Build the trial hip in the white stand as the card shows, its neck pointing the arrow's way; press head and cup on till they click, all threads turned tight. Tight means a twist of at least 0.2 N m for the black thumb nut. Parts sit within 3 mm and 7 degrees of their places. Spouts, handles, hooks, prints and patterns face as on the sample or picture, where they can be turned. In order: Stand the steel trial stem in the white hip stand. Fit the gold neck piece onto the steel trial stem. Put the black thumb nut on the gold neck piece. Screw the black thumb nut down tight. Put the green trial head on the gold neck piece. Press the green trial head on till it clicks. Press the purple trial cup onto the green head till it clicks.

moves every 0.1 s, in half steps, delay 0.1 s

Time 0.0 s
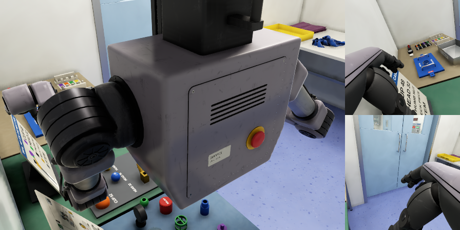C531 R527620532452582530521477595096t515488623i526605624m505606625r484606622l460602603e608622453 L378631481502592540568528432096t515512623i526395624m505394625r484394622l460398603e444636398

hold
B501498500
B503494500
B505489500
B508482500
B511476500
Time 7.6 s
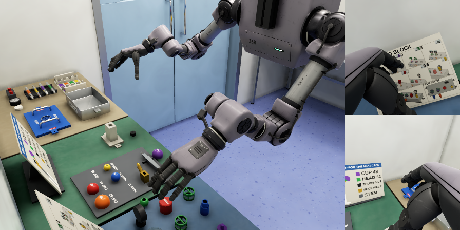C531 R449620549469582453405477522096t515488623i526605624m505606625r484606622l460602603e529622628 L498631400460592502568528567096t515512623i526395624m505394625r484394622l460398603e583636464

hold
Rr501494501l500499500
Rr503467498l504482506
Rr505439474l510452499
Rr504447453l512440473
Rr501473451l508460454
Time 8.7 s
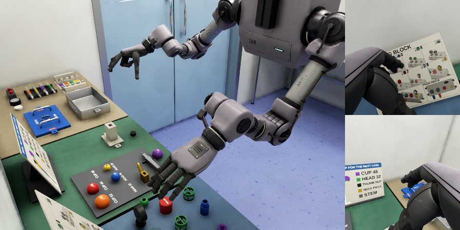C531 R449620549469582453405477522096t515488623i526605624m505606625r489540567l473538560e529622629 L498631400460592502569528567096t515512623i526395624m505394625r484394622l460398603e582636464

R509526484502490496500t500503501i500497501m500497500
R515544469502482496500t500506501i499494501m500493500
R520562461502476494500t500509501i499491501m500491500
R524576453502472492500t500510501i499490500m500490500
R526580449504468492500t500510500i499490500m500490500
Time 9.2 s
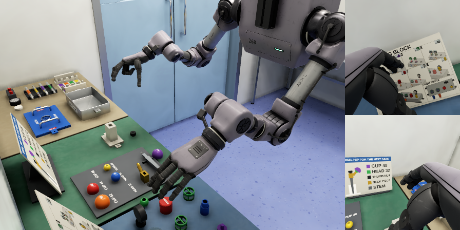C531 R452629543478584450403480510090t515494624i525598626m505600625r489540566l473538560e536631620 L498631400461592502569528567096t515512623i526395624m505394625r484394622l460398603e582636464

R528584445504466492500t500511500i499490500m500489500
R528580447502468492500t500511500i499490500m500489500
R528580449502468492500t500510500i499490500m500489500
R526582449504468492500t500511500i499490500m500489500
R526584447504466490500t500510500i499490500m500489500
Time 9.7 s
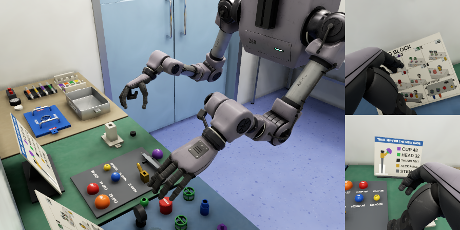C531 R461651529499586449403488480057t515511625i524582626m505583625r489540566l473538560e547643603 L498631400461592502569528567096t515512623i526395624m505394625r484394622l460398603e582636464

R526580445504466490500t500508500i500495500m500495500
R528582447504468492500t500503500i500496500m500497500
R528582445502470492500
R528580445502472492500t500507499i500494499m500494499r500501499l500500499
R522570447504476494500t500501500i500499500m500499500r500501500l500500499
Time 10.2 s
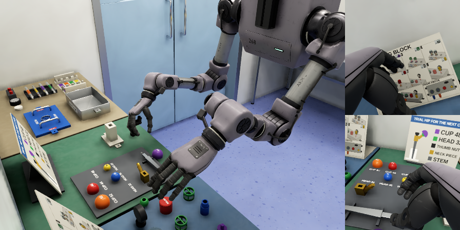C531 R469674514521587455412496452037t515520625i523572626m505573625r489540566l473538560e550647588 L498631400461592502569528567096t515512623i526395624m505394625r484394622l460398603e582636464

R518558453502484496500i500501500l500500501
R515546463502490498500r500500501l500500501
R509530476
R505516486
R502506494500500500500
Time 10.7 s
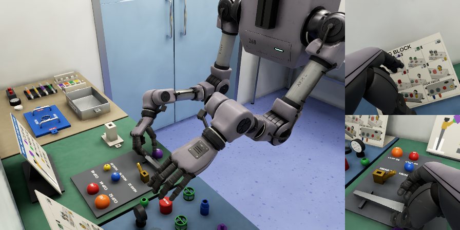C531 R474688503530587460420500440035t515522625i523571626m505571625r489540566l473538560e551648575 L498631400461592502569528567096t515512623i526395624m505394625r484394622l460398603e582636464

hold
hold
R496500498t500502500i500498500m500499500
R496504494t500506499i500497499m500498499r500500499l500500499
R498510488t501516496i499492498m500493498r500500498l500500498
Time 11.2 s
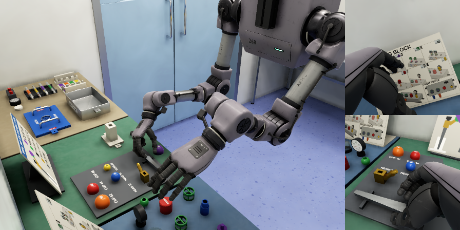C531 R474689502530587460420500440035t515522625i523571626m505571625r489540566l473538560e551648574 L498631400461592502569528567096t515512623i526395624m505394625r484394622l460398603e582636464

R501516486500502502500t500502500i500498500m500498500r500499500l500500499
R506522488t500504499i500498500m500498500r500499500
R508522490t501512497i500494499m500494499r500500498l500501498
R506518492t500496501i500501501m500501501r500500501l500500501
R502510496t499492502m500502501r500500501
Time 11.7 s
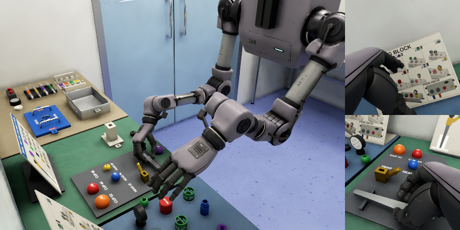C531 R475693499529587460419500441017t516534622i522565624m505566624r489540565l473538558e552648570 L498631400461592502569528567096t515512623i526395624m505394625r484394622l460398603e582636464

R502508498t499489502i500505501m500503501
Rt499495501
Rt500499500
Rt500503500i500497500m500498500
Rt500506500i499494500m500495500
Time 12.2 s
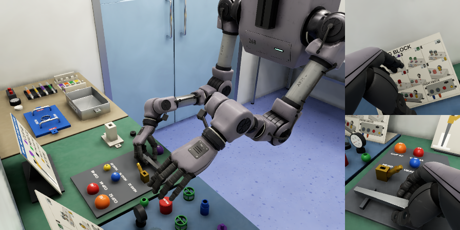C531 R475695499529587460419500441028t515525624i522568625m505568625r489540566l473538559e553648569 L498631400460592502569528567096t515512623i526395624m505394625r484394622l460398603e583636464

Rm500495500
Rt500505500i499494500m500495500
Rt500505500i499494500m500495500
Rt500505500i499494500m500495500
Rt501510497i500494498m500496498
